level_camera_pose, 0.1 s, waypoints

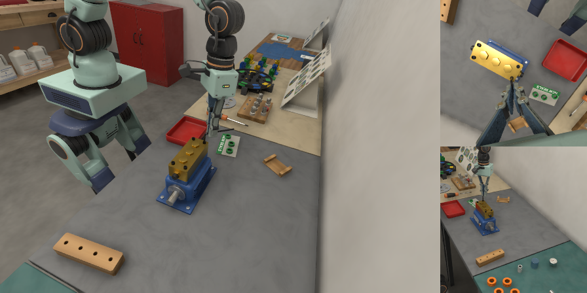R 14 364 503, -2 100 -5, -38 3 93, 3. Base. Camera 541, 7 64 76, 99 -10 0
R504591376498600495462503593003 B500500500

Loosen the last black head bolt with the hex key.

R502591377501600495426504567000 B501500500
